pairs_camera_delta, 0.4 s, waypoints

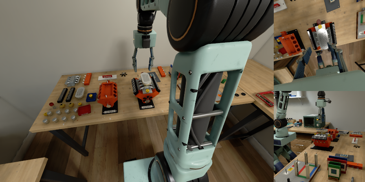R 33 -132 581, -1 71 70, 99 -10 11, 70. Base. Camera 1391, 0 -70 -71

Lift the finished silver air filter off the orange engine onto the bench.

position x=+17 y=-9 z=+15 rotation rx=+0.4 ry=+0.2 rz=-0.2 | base forward=+0 left=+0 turn_left=+0.0
